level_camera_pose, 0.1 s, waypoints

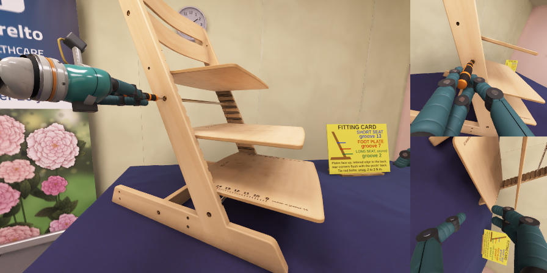R 389 123 292, -25 50 83, -15 -87 47, 46, tips 0 -32 145, 12 31 147, -12 31 146. L -140 -34 381, 48 6 87, 86 -20 -47, 0, tips 0 -10 148, 12 -38 158, -12 -11 156. Base. Head 0 9. Camera 361, 0 15 99, 100 0 0
R597531323475550583485413547046t500500500i500500500m500500500 L465492345548506587586480453000t500500500i500500500m500500500 B500500500 E500500

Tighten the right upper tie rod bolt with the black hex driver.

R597531323475550583484413547047t500501500i500501500 L465492345548506588587482454000t500463467i500563481m500501499 E499499
